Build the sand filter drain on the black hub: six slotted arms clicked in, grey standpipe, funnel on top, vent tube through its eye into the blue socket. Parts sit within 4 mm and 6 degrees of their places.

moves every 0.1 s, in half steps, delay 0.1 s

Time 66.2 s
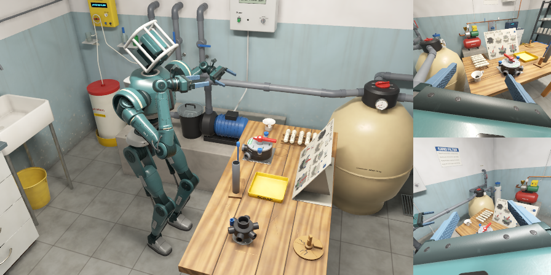C533 R490678645593508537538488408110e442743596 L529743785577521439436528428110e424763793

hold
R500494500
R500482500
R500464500
R500448500
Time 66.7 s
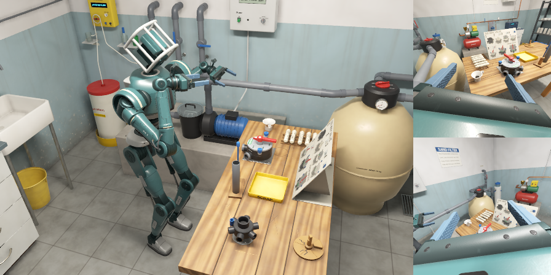C533 R490675645593508537538488408110e443741595 L529743785577521439436528428110e424763793

R500438500
R502434501
R502444501
R500460500
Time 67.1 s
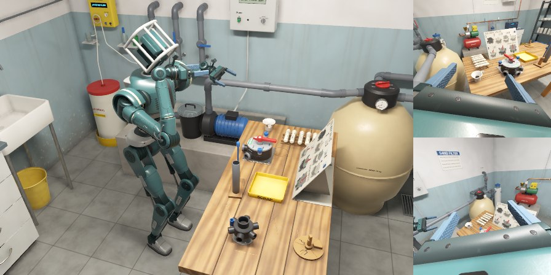C533 R490661645592508537538488408110e448727594 L529743785577521439436528428110e424763793

R500478500
hold
R500500500
hold
hold
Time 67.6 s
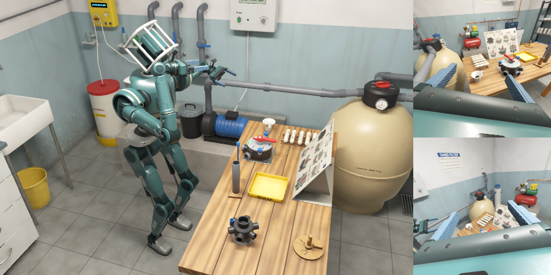C533 R490657645592508537538488408110e449721594 L529743785577521439436528428110e424763793

B500500502
B501499506
B502498512
B504496519
B505495526
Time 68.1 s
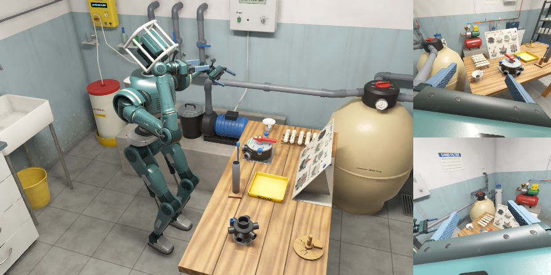C533 R491657646592508539540488409110e451722594 L528743786578521441437528427110e423763793

B506495532
B507494538
B508493543
B509492549
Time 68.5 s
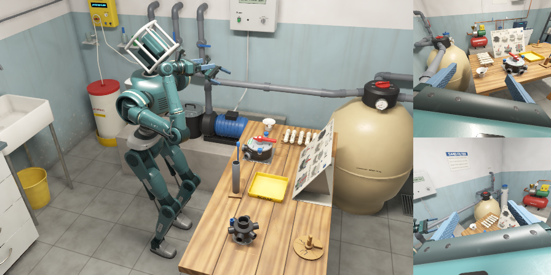C533 R497658650588508547548488413110e462722595 L520743793583521448444528422110e415763790

B510491554
B511490559
B512489563
B513489568
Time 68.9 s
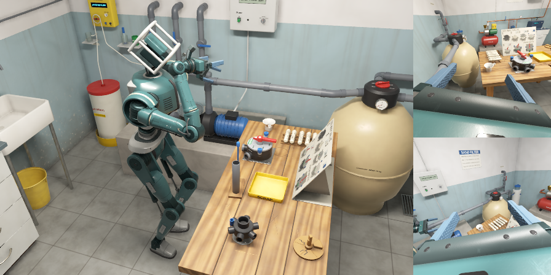C533 R506658659579508561561488422110e480722599 L506743804590521462458528414110e402763784

B513488571
B514488575
B515487578
B515487580
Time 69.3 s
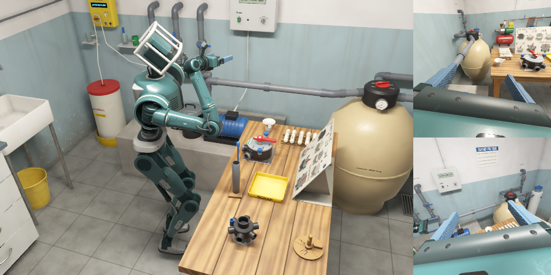C533 R515658673564508576576488437110e502722609 L484743815596521482477528407110e387763773

B516487582
B516487583
B516486584
B516486585
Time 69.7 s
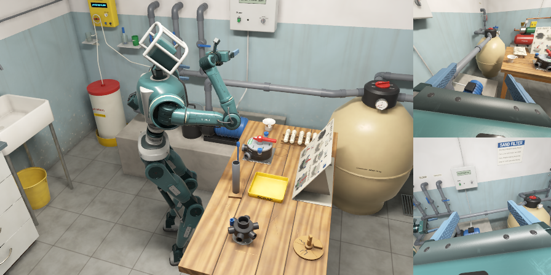C533 R522658691544508590590488457110e525722626 L457743821598521507501528404110e374763757

B516486586
B516487585
B516487584
B516487582
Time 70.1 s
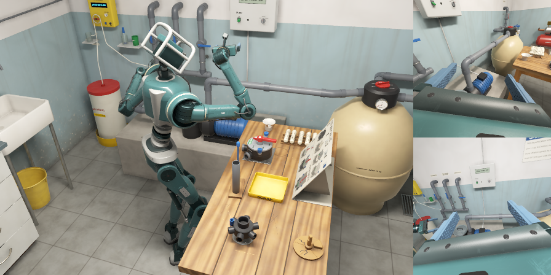C533 R524658711519508598598488482110e544722649 L428743820593521531525528407110e364763736

B516487580
B515487578
B514487576
B513488572
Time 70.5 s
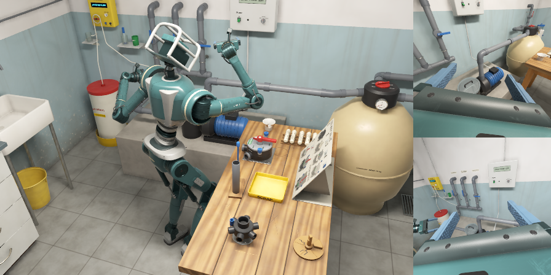C533 R522658730495508600599488506110e556722674 L402743812582521553547528416110e360763716

B513489569
B512490565
B512490560
B510491555
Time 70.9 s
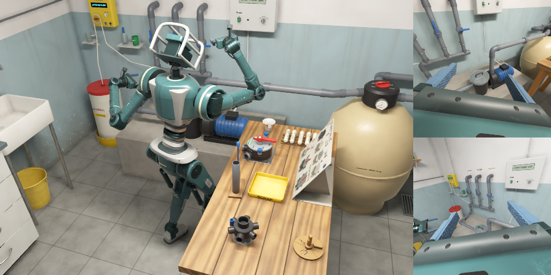C533 R515658745474508596596488527110e561722698 L381743801569521569563528428110e360763697

B509491550
B508492545
B508493539
B506495534
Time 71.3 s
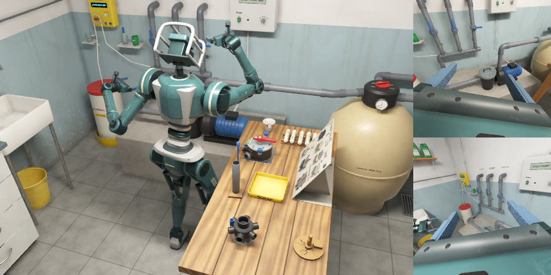C533 R509658755460508591590488541110e561722716 L368743789558521579574528439110e363763684

B505496528
B504496521
B503497514
B501499508
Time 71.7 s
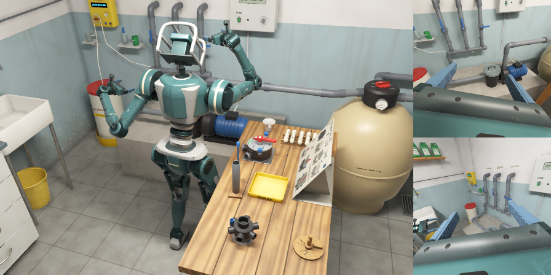C533 R504657761452508587586488549110e560722726 L361743782551521584579528445110e366763677

hold
hold
hold
hold
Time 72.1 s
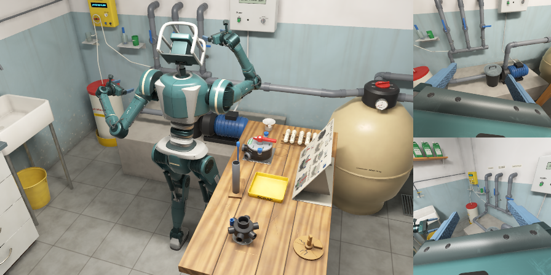C533 R504657762451508587586488550110e560722727 L360743781550521584580528446110e366763676

hold
hold
R500502500 L500502500
R500514500e500514500 L500514500e500514500
R500532500e500532500 L500532500e500532500
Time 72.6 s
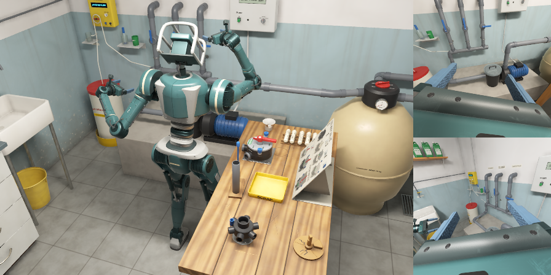C533 R504658762451508587586488550110e560722727 L360743781550521584580528446110e366763676

R500546500e500546500 L500546500e502544501
R500550500e501552498 L500550500e504546499
R500548500e501548498 L500548500e504544499
R500542500e501542498 L500542500e500540500
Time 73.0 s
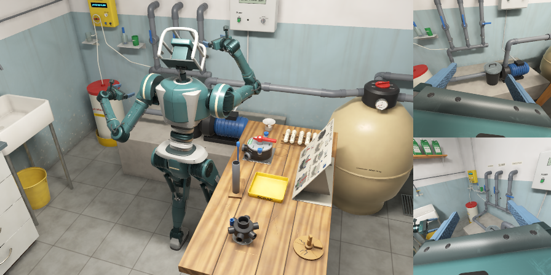C533 R504667762451508587586488550110e560731727 L360752781550521584580528446110e367771676

R500530500e499530502 L500532500e496536501
R500514500e499514504 Le494522500
hold
hold
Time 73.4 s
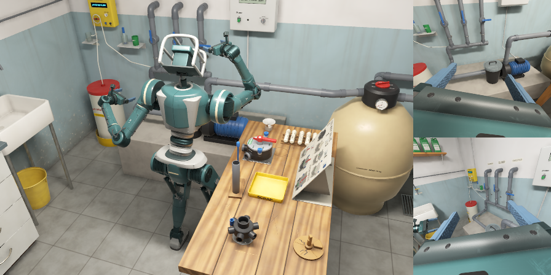C533 R504673762451508587586488550110e560737727 L360759781550521584580528446110e366779676

hold
hold
R511514505498502499460
R525528508495504497460
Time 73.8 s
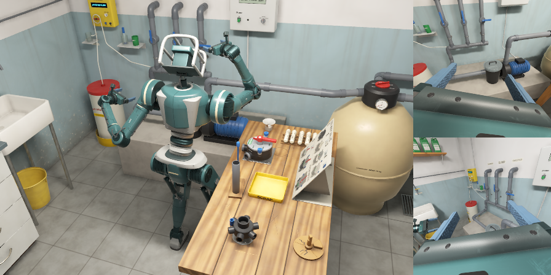C533 R504673762451508587586488550110e560737727 L360759781550521584580528446110e366779676

R545548512491506496460
R560566516486510492460
R571578521480514491460
R577580520476516490460e531538459
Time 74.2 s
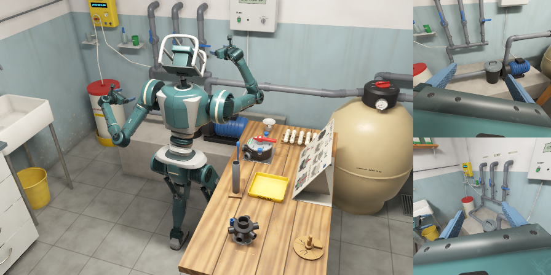C533 R513683764455515588588488546079e564744722 L360759781550521584580528446110e366779676

R580580519476518490463e541530447
R580578517476518490500e550520436
R583578513475518492500e543518437
R583580513473518491500e531522446
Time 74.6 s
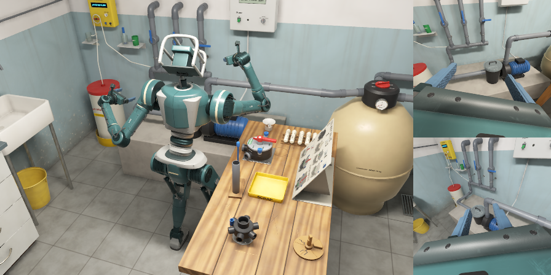C533 R529700768468534589592489537043e573751710 L360759781550521584580528446110e366779676

R582578509473518493500e523522452
R581578505475516493500e530512442
R582578501475516493500e537504431
R583580499474518495500
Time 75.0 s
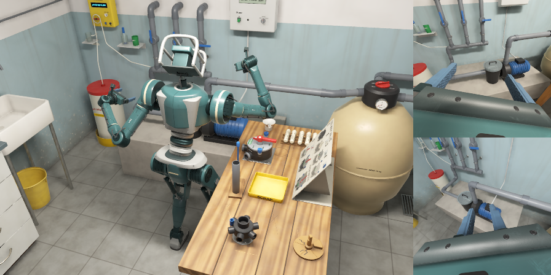C533 R547717770482552584596490527033e580756698 L360759781550521584580528446110e366779676

R582580494474518495500
R579580490474518495500
R578578485474518497500
R577578481473516499500
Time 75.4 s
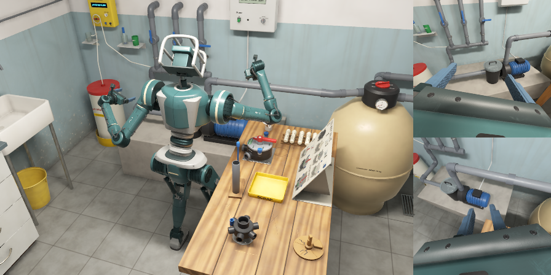C533 R565734769494567574598491516033e584757686 L360759781550521584580528446110e366779676

R574580476473516499500
R572582471473518499500
R569580466473518499500e503508466
R568578462473518501500e501508465
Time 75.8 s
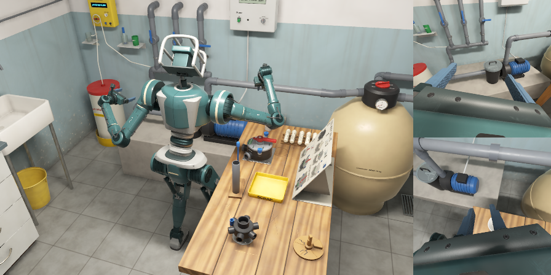C533 R581752764502581559600493505033e586758677 L360759781550521584580528446110e366779676

R565578455474518504500e501504463
R563580450474516504500e502504459
R558580445474516504500
R552576441474518504500
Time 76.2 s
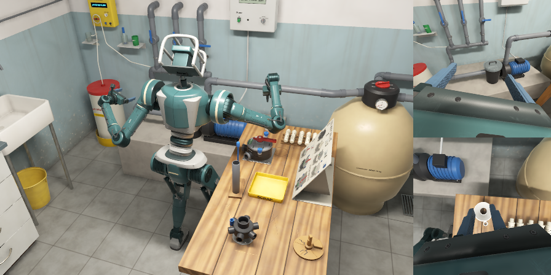C533 R596769754507591542600496493033e587760669 L360759781550521584580528446110e366779676

R550574436474518506500
R547576432473516508500
R541574428475516508500
R538570425475518508500
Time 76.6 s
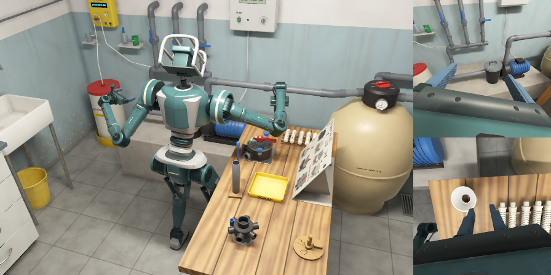C533 R607785741506597522598498481033e587759660 L360759781550521584580528446110e366779676

R534566424475516508500
R529560429480514507500e496502474
R520546445484512506500
R512530464489508503500
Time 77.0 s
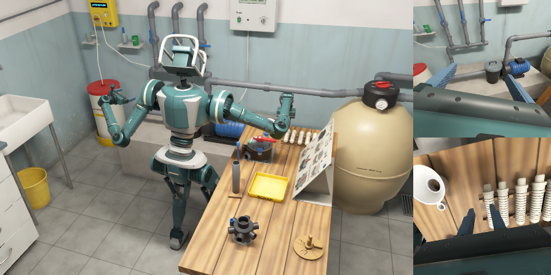C533 R614800725502600505595500470033e586759653 L360759781550521584580528446110e366779676

R505514483
hold
hold
hold
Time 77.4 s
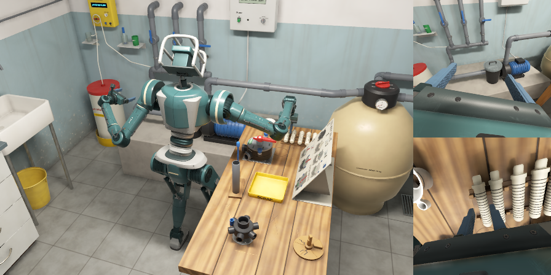C533 R616804720500600500594500467033e586759652 L360759781550521584580528446110e366779676

R501508502
R501520502
R501532502
R499538502502502501500
R499532502
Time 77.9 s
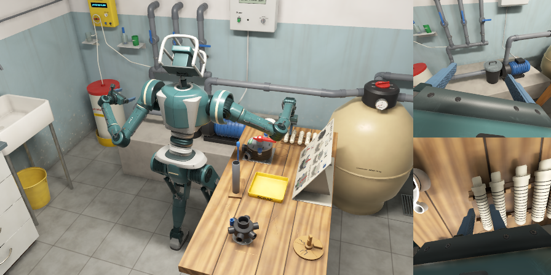C533 R616808721500600500594500467033e586760652 L360759781550521584580528446110e366779676

R500522500
R500512500
hold
hold
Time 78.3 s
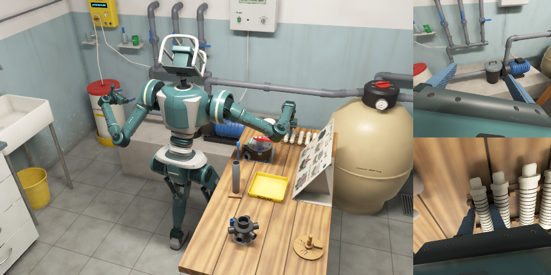C533 R616813721500600501594500466033e585762652 L360759781550521584580528446110e366779676

hold
R500500500500500500467
hold
hold
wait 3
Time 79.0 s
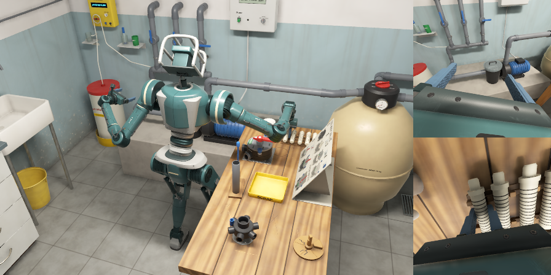C533 R616813721500600501594500466025e585762652 L360759781550521584580528446110e366779676

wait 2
R500494500
R500484500
R498468493
R490456481
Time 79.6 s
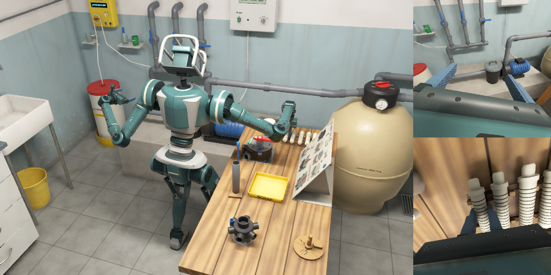C533 R616812721500600501594500466024e585761652 L360759781550521584580528446110e366779676

R480450464
R471448445e504450437
R472444439e501440432
R481436447499502502500e500442446
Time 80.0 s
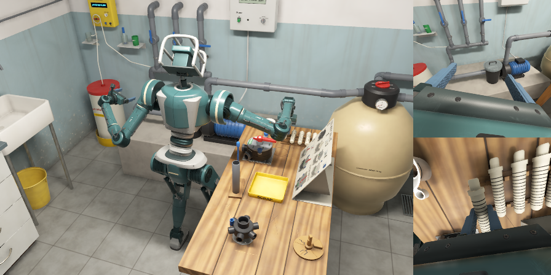C533 R612801714501600501594500466024e586753642 L360759781550521584580528446110e366779676

R490424468
R497412487
R499404504
R492398516
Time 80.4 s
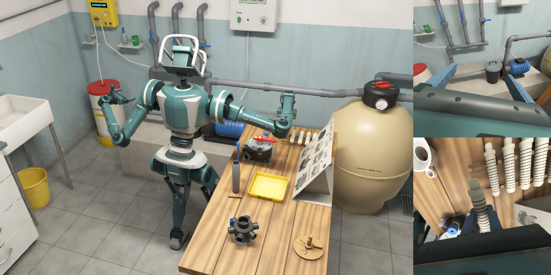C533 R609785706500600501594500466024e587743635 L360759781550521584580528446110e366779676

R478402519
R463410515e501380504
R458430512e495424503
R465454507e497462505
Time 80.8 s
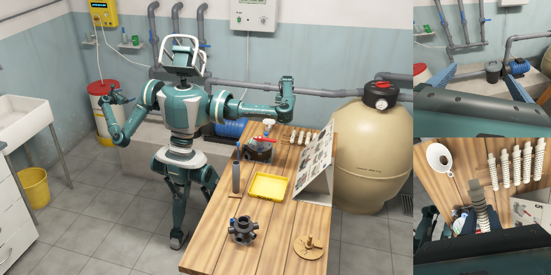C533 R604764710501600501594500466024e589720636 L360759781550521584580528446110e366779676

R479476503
R492490500
hold
hold
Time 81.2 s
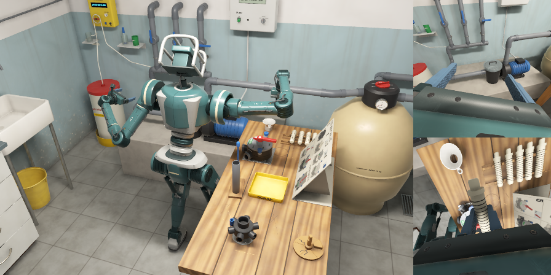C533 R599757711500600501594500466024e588715637 L360759781550521584580528446110e366779676

hold
B496501500
B484503500
B472505500
B469506500
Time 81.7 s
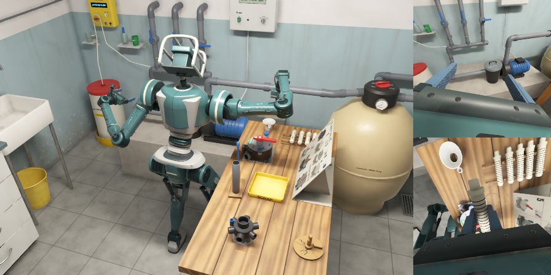C533 R598758709500600500594501466024e587715635 L359759780550521584580528446110e364779674

B478504500
B490501497
B495500487
B490500471
